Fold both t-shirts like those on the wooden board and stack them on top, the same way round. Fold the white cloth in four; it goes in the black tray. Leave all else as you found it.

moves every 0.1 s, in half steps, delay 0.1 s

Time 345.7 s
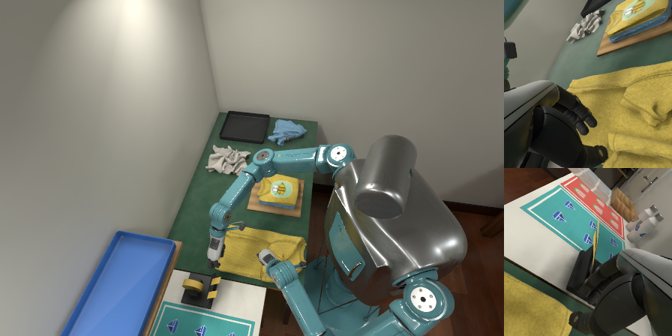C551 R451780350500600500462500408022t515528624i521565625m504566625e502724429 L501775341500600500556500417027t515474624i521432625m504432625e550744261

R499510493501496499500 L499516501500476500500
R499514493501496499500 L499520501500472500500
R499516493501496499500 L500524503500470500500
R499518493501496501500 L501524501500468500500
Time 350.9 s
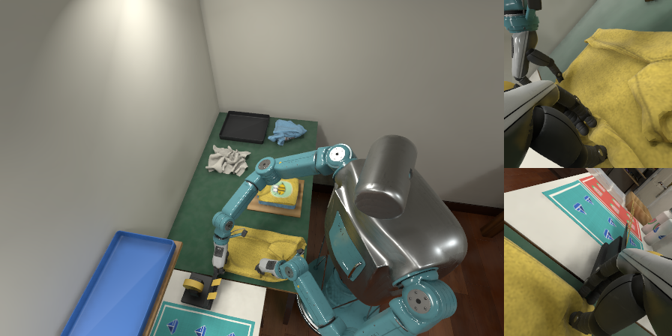C551 R453796349500600499470499405022t515528624i521565625m504565625e505732425 L501796342500600500594500465026t515474624i521432625m504433625e562758271

R500508500
R499508501 Li500500501m500499500
R500508500
hold
Lt501500500m500499500
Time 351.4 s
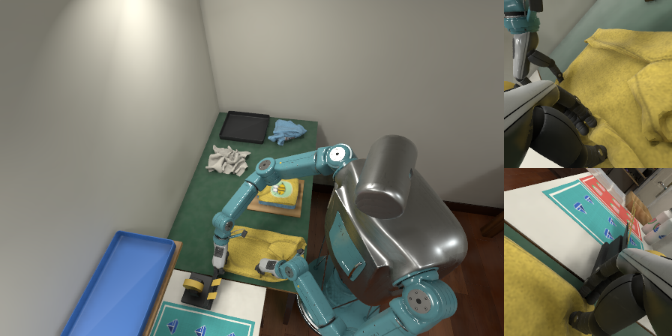C551 R453797349499600499470499405022t515528624i521565625m504565625e505732424 L501796342500600500594500465026t515474624i521432626m504432625e562758271

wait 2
Rt500502500i500499500m500499500 Lt500498499i500503499
R500508503t500508498i500495499m500497499 Lt501491498i500507498m500502499
Rt501513497i500492498m500496499 Lt501485496i500510497m500504499
R501506501t501514496i500492497m500496498 Lt502481494i499512496m500506498
Rt501517495i500491497m500495498 L499506499t502477491i499514495m500508497
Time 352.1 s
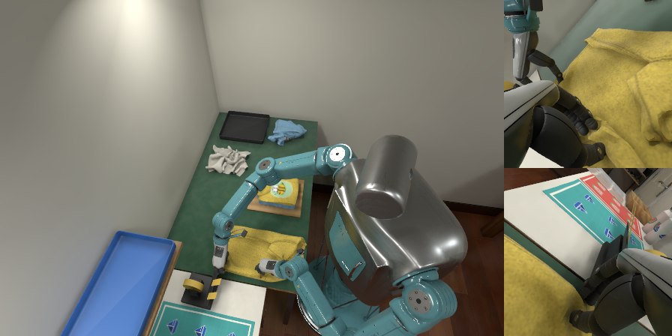C551 R453797349500600499470499405015t516532623i521561624m504563625e505732425 L501797342500600500594500465017t515468623i521438624m504434624e562758271

R501504501t501512496 Lt502484493m500507498
R500504503t501507498 L501506499t501489496i500509497
Rt501504499i499496499m500498500 Lt501493498i500508498m500502501
R500506500t500501500i499498500m500499501 Lt501496499i500506499
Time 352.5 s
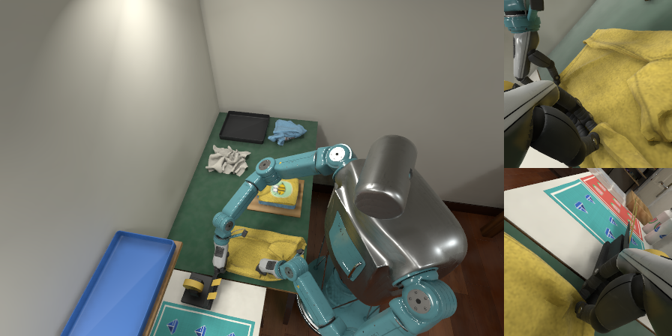C551 R454797349500600499470499405001t516542621i521557623m504559623e505733425 L501797342500600500594500465000t516457619i521443623m504441622e562758271

Rt500499501i500499500m500500501 L500508500t500499501i500504500m500500502
R499508501t500497501i500500501 Lt500501501i500502500m500499501
Rt500496502i500501501m500501501 L501508499t500503502i500501500
R500508503 Lm500498501
Rt500495502i500503501 L501506499t499505502i500498501
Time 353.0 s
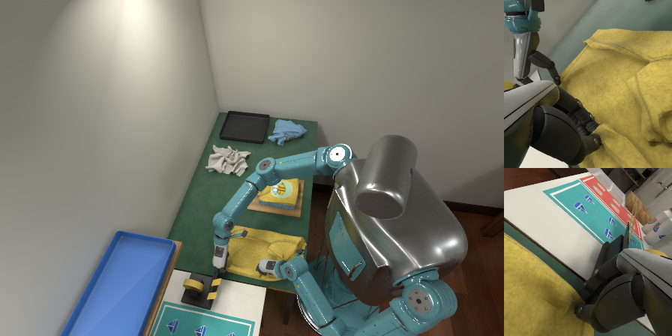C551 R453797349499600499470498405001t516541622i521556624m504558624e505733425 L501797342499600500594501465002t516459622i521444624m504441623e562758271

R500508506m500502501 Lt499505502i500496501m500497502
Rt500499501i500499500m500500501 L501508499t500501501i500499501m500498502
R501508507t500505498i500494498m500498499 Lt501493498i500504499m500501500
Rt501512495i500489496m500495498 Lt501485495i499509497m500504499
R501510507t502520491i499485494m501492497 Lt503476489i499515493m500508497
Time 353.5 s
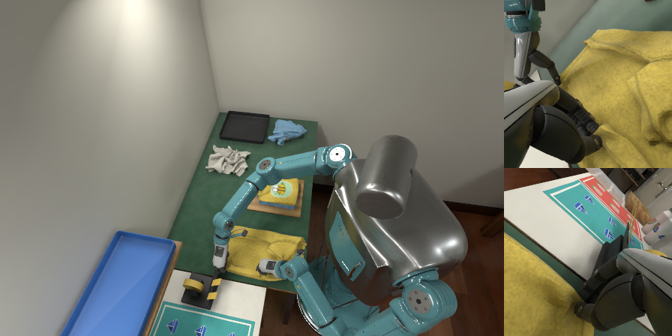C551 R454797349499600499470498405000t516542622i521557624m504558624e505733425 L501797342499600500594501465001t516459622i521444624m504441624e562758271

Rt503521490i499484493 L501506499i499515493
Rt503524488i498481492m501492497 Lt503474486i499519492m501507497
R501510507t503525486i499480490m500492496 Lt504474486i499520491m501505498
Rt504526486i500479490m500491496 L499508499t504473486
